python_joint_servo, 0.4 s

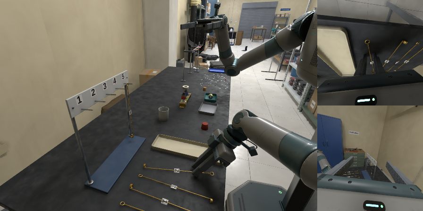R joints 41 30 -8 126 -100 65 -5, 600 -102 501, 47 88 -7, 88 -48 -1, 128. L joints 43 60 -81 127 -162 73 -95, 524 321 19, 54 7 -84, -14 99 0, 24. Torso joints 829. Camera 530 814 528, 24 -86 -44, -97 -26 -1
right.servo_j([0.721, 0.524, -0.141, 2.197, -1.746, 1.129, -0.081])
right.gripper.move(0.128)
left.servo_j([0.754, 1.052, -1.417, 2.217, -2.828, 1.277, -1.655])
left.gripper.move(0.024)
torso.move(0.829)

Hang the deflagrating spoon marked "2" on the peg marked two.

left.servo_j([0.753, 1.052, -1.417, 2.215, -2.829, 1.274, -1.656])
left.gripper.move(0.000)
